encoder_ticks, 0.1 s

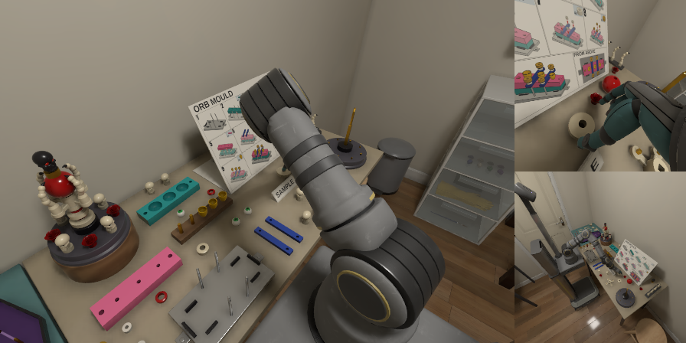R joints 9 56 -46 103 123 25 -59, 445 -374 857, 36 10 -93, 26 -96 0, 45, tips 12 0 105, 13 78 106, 5 37 63. Torso joints 580. Base. Camera 70 235 1400, 50 -59 -64, -76 -65 0
2147,2687,1525,3219,3447,2327,1373,45,12,0,105,13,78,106,5,37,63,580,0,0,2048

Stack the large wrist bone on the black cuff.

2146,2691,1525,3218,3452,2331,1369,45,12,0,105,12,78,106,5,37,63,580,0,0,2048
